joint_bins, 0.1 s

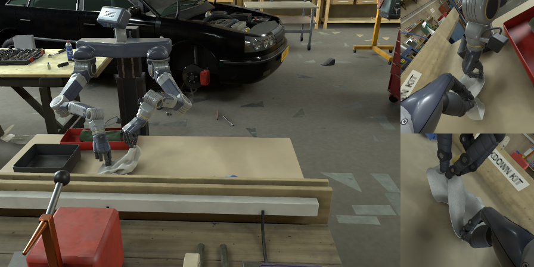R joints 8 66 -70 61 44 -60 27, 633 30 835, 0 0 -100, 91 42 0, 0, tips 15 42 125, 25 46 124, 7 52 125, -10 42 56, -22 42 51. L joints 28 68 -48 62 72 -84 -40, 618 151 929, 0 0 -100, -50 87 0, 0, tips 17 -38 125, 23 -50 126, 6 -47 126, -10 -42 56, -22 -41 51. Torso joints 518. Base. Camera 2222 551 1744, -90 -5 -43, -5 100 -1

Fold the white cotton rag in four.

128 129 128 129 128 127 128 0 128 128 128 128 128 128 128 128 128 128 128 128 128 128 128 128 129 128 128 128 127 128 0 128 128 128 128 128 128 128 128 128 128 128 128 128 128 128 128 128 128 128
